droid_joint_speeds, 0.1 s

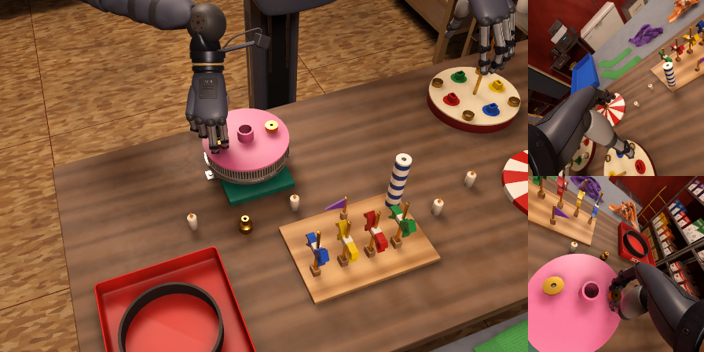R joints 122 73 -120 119 64 -72 72, 513 -360 97, 0 0 -100, 93 -36 0, 16, tips 10 31 124, 24 59 124, 6 65 126, -10 40 59, -21 40 53. L joints 97 26 -66 88 62 -98 54, 613 99 248, 0 0 -100, -100 0 0, 96, tips 15 12 123, 21 -106 124, 4 -106 125, -13 -107 122, -28 -104 102. Torso joints 617. Base. Camera 1233 -534 833, -61 22 -76, 36 93 -2

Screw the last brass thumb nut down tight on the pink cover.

[-0.12, -0.31, 0.08, -0.08, 0.01, -0.62, 1.11, 0.99, 0.020, -0.006, -0.005, 0.000, 0.000, 0.000, 0.002, -0.012, -0.014, 0.000, 0.000, 0.000, -0.002, 0.003, -0.010, 0.01, 0.00, 0.00, 0.01, 0.00, -0.01, 0.01, 0.00, 0.000, 0.000, 0.000, 0.000, 0.000, 0.000, 0.000, 0.000, 0.000, 0.000, 0.000, 0.000, 0.000, 0.000, 0.000, 0.000, 0.000, 0.000, 0.00]
